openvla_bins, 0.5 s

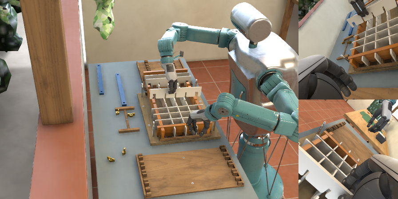R 107 -44 1831, -3 82 56, 17 56 -81, 0, tips 15 39 124, 24 53 125, 6 53 124. L 200 134 1521, -2 82 57, 76 38 -52, 16, tips 15 -31 124, 23 -62 126, 6 -62 126. Base. Camera 1933, 2 -83 -56

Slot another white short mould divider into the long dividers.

128 134 128 128 128 128 0 128 128 128 128 128 128 128 128 128 128 128 128 128 128 128 42 128 128 128 128 128 128 128 128 128 128 128 128
